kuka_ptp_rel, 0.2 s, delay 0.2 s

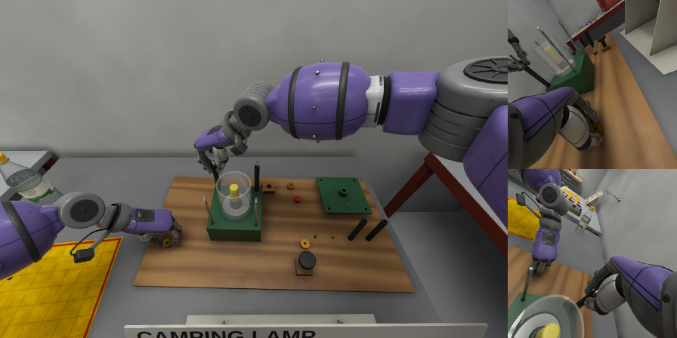R joints 119 17 -104 86 91 -38 -1, 532 102 908, 3 2 -100, 34 94 3, 6, tips 15 37 124, 24 57 125, 6 58 125, -10 42 58. L joints 59 70 -61 106 94 -42 -51, 401 236 755, 0 0 -100, -34 94 0, 15, tips 15 -27 125, 24 -59 125, 6 -56 126, -10 -43 56. Torso joints 407. Base. Head 0 47. Camera 174 0 1287, 68 0 -73, 0 -100 0

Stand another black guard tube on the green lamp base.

R: GRIP(3.9)
R: SET_thumb({thumb_x 0.6, thumb_y -6.1, thumb_z 1.9})
R: SET_index({index_x 0.8, index_y 4.5, index_z 1.1})
L: GRIP(0.3)
L: SET_thumb({thumb_x -1.4, thumb_y -0.2, thumb_z -0.1})
L: SET_middle({middle_x -0.2, middle_y -0.9, middle_z -0.1})
